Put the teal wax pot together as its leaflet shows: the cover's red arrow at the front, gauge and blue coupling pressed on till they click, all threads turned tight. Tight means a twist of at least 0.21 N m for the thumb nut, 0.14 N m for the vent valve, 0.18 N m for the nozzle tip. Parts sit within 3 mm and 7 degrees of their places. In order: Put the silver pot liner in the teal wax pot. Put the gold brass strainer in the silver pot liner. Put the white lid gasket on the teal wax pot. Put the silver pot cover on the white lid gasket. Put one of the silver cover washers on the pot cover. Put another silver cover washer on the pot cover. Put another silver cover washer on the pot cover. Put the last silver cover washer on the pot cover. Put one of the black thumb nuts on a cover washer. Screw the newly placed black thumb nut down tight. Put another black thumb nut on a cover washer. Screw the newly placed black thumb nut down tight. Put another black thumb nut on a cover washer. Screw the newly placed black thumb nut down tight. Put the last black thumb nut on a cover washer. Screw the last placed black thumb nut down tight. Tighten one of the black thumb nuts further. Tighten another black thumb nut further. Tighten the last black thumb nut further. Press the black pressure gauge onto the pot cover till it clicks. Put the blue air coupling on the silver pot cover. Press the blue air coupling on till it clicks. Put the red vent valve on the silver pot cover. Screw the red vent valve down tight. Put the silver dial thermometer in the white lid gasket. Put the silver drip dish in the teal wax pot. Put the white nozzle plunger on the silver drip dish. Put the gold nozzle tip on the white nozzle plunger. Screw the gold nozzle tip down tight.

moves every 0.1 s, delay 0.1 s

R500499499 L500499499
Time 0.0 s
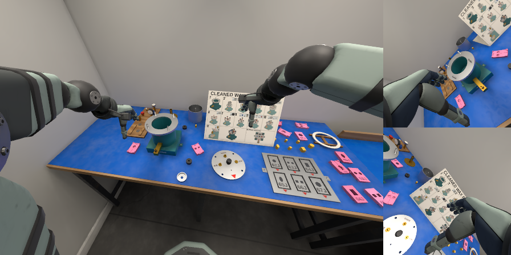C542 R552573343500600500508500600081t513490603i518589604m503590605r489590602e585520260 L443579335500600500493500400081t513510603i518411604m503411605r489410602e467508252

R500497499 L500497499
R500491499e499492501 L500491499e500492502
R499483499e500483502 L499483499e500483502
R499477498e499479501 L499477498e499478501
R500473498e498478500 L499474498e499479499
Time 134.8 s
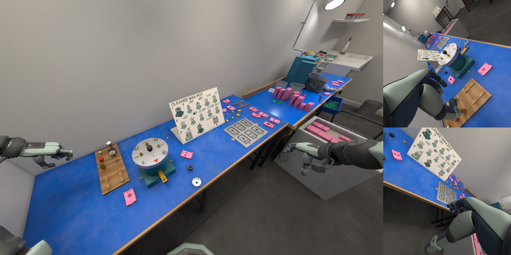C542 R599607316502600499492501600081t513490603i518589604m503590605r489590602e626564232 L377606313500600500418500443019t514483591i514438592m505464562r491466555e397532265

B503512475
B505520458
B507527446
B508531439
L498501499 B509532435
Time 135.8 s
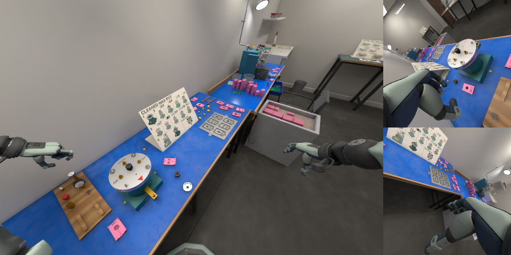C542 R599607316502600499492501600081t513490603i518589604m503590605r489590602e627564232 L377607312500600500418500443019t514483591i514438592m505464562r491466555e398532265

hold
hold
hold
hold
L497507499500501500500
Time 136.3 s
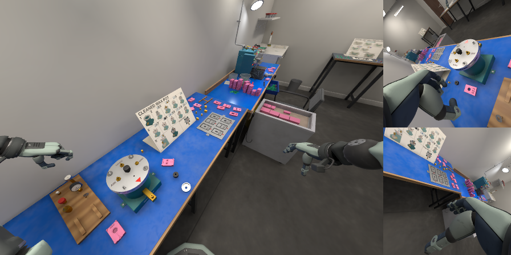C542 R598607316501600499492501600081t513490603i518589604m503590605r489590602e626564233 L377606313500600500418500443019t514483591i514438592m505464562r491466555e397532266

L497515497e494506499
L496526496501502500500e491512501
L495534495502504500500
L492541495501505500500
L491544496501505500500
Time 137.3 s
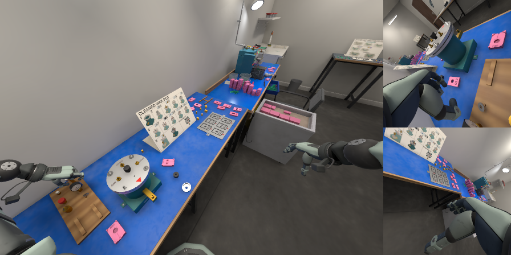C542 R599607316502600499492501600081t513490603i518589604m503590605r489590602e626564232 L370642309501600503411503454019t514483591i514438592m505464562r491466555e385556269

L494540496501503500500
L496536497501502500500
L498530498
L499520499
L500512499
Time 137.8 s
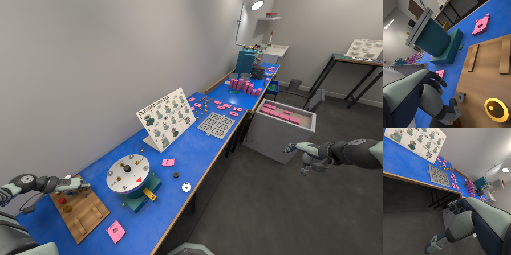C542 R599607316502600499492501600081t513490603i518589604m503590605r489590602e627564232 L368664308502600504409504459019t514483591i514438592m505464562r491466555e381575266

L501505499
hold
hold
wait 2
L501499500
L501498500
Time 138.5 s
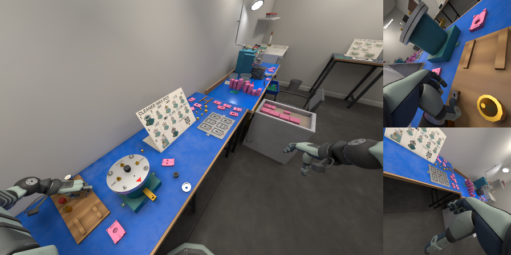C542 R599607316502600499492501600081t513490603i518589604m503590605r489590602e626564233 L368667308502600504409504459019t514483591i514438592m505464562r491466555e380578266

L501498500
hold
hold
hold
L501503499
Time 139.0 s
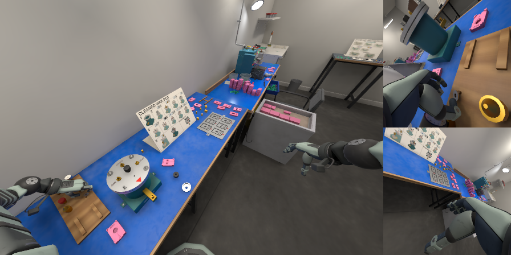C542 R599607316502600499492501600081t513490603i518589604m503590605r489590602e626564233 L368667308502600504409504459019t514483591i514438592m505464562r491466555e380578266

L500507500
L500510500
L500511499
L499507499
L500503499
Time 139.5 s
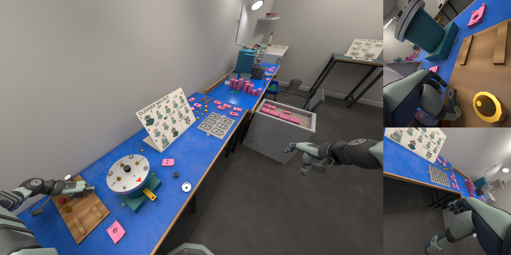C542 R599607316502600499492501600081t513490603i518589604m503590605r489590602e626564232 L368672308502600504409504459019t514483591i514438592m505464562r491466555e380582265

hold
L501500499
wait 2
Lt500498500i500502500
Lt500495500i500505500
hold
Li500505500
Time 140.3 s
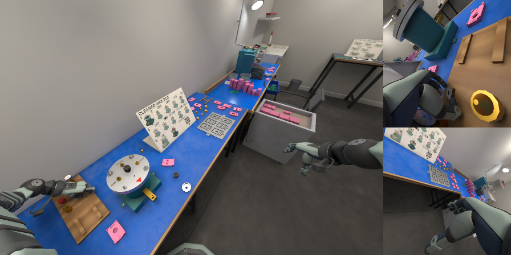C542 R599607316502600499492501600081t513490603i518589604m503590605r489590602e626564233 L368673309502600504409504459017t514481591i514440592m505464562r491466555e380583265

Lt500498500i500505500
Li500505500
Lt500498500i500505500
Lt500501500i500501500
Lt500499499i500502499m500500499r500500499
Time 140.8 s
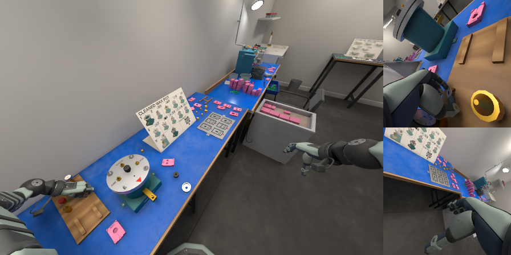C542 R599607316502600499492501600081t513490603i518589604m503590605r489590602e626564233 L368673309502600504409504459010t514478591i515447592m505464562r491466555e380583265

Lt500498499m500500497r500500497
Lt501496498i501504498
Lt501497499m500500497
Lm500500497r500500498
Li501505498
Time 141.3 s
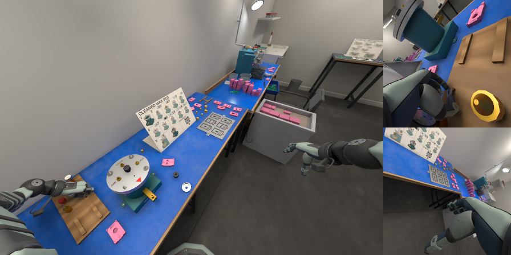C542 R599607316502600499492501600081t513490603i518589604m503590605r489590602e626564233 L368673309502600504409504459009t515476590i515447592m505464559r491466552e380583265

Lm500500498r500499498
Lm500499498
L500497499
L501495499
L502494499
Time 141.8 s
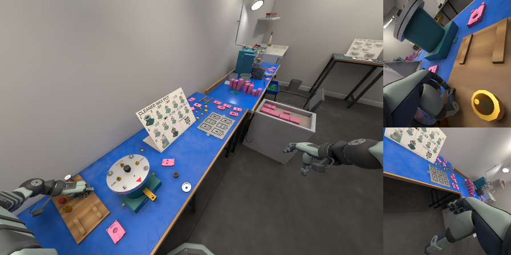C542 R599607316502600499492501600081t513490603i518589604m503590605r489590602e626564232 L368672308502600504409504459008t515476590i515448592m505463556r491465550e380583265

L504493498t500498499i500503499r500500499
L507493496501501500500t500498500
L510494493503501500500t500498501i500501502m500501507r500501506
L510496491507500500500t499496502i500503502
L509497492512500500500t499496501
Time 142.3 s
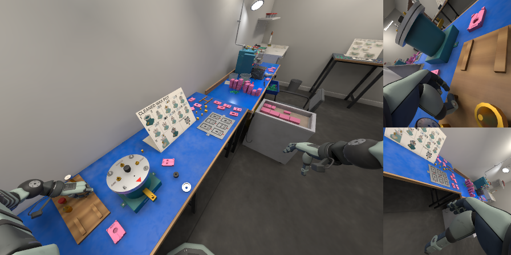C542 R599607316502600499492501600081t513490603i518589604m503590605r489590602e626564232 L371669307502600508409505460003t515473590i516452591m506464559r491466552e381577267

L509498492514500500500t500495500i501505500
L506499493511500500500t500495500
Lt500496500
Lt500496500
Lt500496500
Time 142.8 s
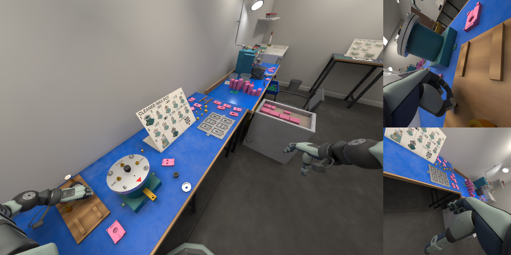C542 R599607316502600499492501600081t513490603i518589604m503590605r489590602e626564233 L373668305502597525409512461000t514467591i516457592m506464563r491466556e380575266

L499499500t500498500i500499500
L497498502498500501500t500506501i499492500
L493498505495499501500t499514500i498485500
L490498508494499502500t499517499i497484499
L490498507494500502500
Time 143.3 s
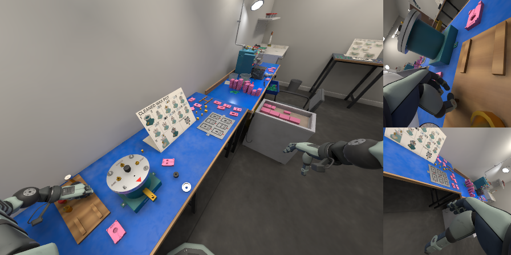C542 R599607316502600499492501600081t513490603i518589604m503590605r489590602e626564233 L371668306501598519409509460006t514473592i515447592m506464563r491466556e380575266

L493498505495500501500
L495498502497499501500i500498500
hold
L500499500
hold
hold
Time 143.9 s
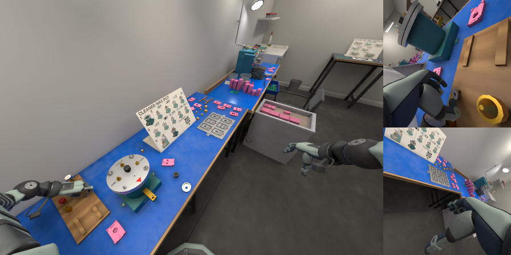C542 R599607316502600499492501600081t513490603i518589604m503590605r489590602e626564233 L368668309499599513409504459019t513483590i514438592m506464563r491466556e381576266

L501503499
L501507499499501500500
L500510500
L500510500
L500507499
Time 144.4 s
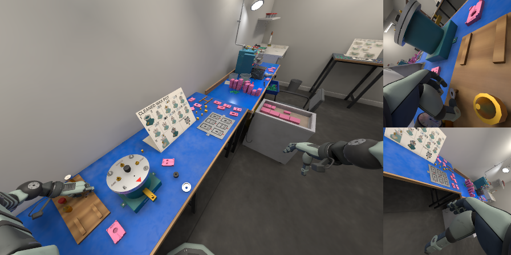C542 R599607316502600499492501600081t513490603i518589604m503590605r489590602e626564233 L368671309499599512409504460019t513483590i514438592m506464563r491466556e380579266

L500503499
L501501499
hold
Lt501500500
hold
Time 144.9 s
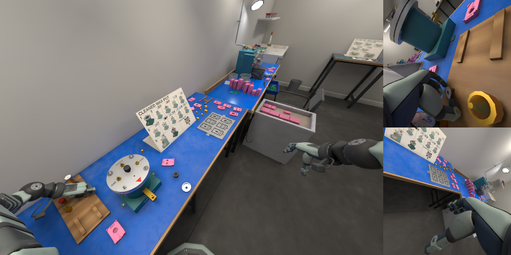C542 R599607316502600499492501600081t513490603i518589604m503590605r489590602e626564233 L368673309499599512409504460019t513483590i514438591m506464563r491466556e380581266

Lt501499500i500502500
Lt501495500i500505500
hold
Li501505500
Li500505500
hold
Lt500498500i500505500
